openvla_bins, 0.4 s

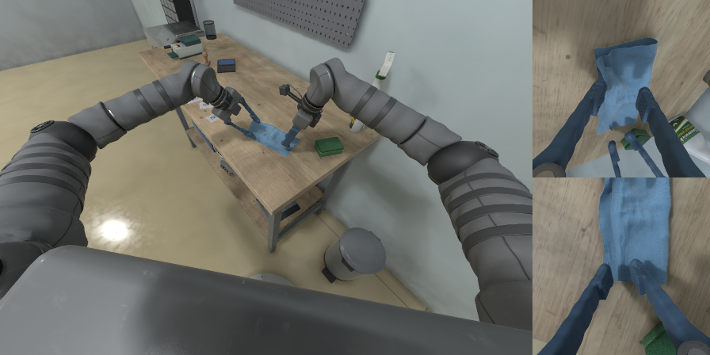R 80 -140 664, -29 40 87, 42 -76 49, 24. L -58 -200 699, 51 26 82, 54 -84 -6, 43. Camera 1416, 0 -58 -82

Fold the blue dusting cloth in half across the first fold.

119 117 130 133 122 71 50 78 90 122 128 128 128 98
